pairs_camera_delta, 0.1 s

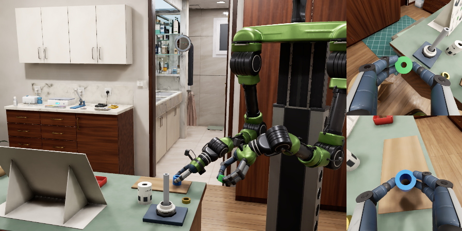R 21 293 1466, -74 59 33, 28 -18 94, 31, tips 0 -23 144, 12 25 146, -12 25 147. L 179 220 1112, -71 67 -23, -44 -17 88, 24, tips 0 21 145, 12 -20 146, -12 -20 146. Base. Camera 1399, 1 -98 -18

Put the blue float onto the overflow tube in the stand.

R: position x=-3 y=-42 z=-29 rotation rx=+0.1 ry=-5.4 rz=-1.1 grip=-15 thumb thumb_x=+0 thumb_y=+17 thumb_z=-6 index index_x=+0 index_y=-17 index_z=-5 middle middle_x=+0 middle_y=-18 middle_z=-6 | L: position x=+0 y=+0 z=+0 rotation rx=+0.0 ry=+0.0 rz=-0.1 grip=-15 thumb thumb_x=+0 thumb_y=-27 thumb_z=-12 index index_x=+0 index_y=+22 index_z=-9 middle middle_x=+0 middle_y=+23 middle_z=-10 | base forward=+0 left=+0 turn_left=+0.0
